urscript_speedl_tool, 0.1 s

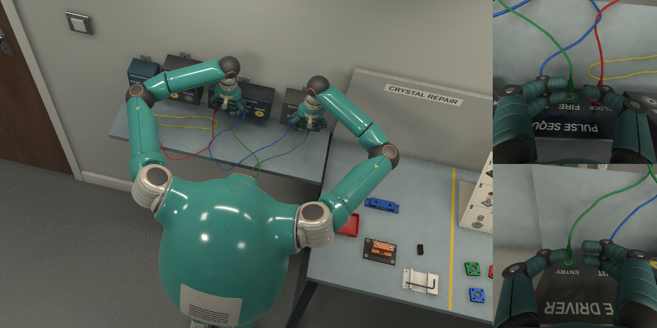R 300 1530 1100, -1 100 1, -99 -1 12, 18, tips 0 -18 129, 12 17 131, -12 17 130. L 22 1532 1170, 0 100 1, -98 0 21, 19, tips 0 18 130, 12 -18 130, -12 -17 131. Base. Camera 1650, 5 85 53, 100 -6 0

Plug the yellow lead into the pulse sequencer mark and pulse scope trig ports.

speedl(in_tool([0.091, 0.107, -0.030, -0.02, 0.07, -0.71]), a=5) # right
rq_move(219) # right
set_thumb([0.000, 0.000, 0.000]) # right
set_index([0.000, 0.000, 0.000]) # right
set_middle([0.000, 0.000, 0.000]) # right
speedl(in_tool([0.111, 0.105, -0.043, 0.05, -0.06, -0.58]), a=5) # left
rq_move(218) # left
set_thumb([0.000, 0.000, 0.000]) # left
set_index([0.000, 0.000, 0.000]) # left
set_middle([0.000, 0.000, 0.000]) # left
set_base([0.000, 0.000, 0.00])
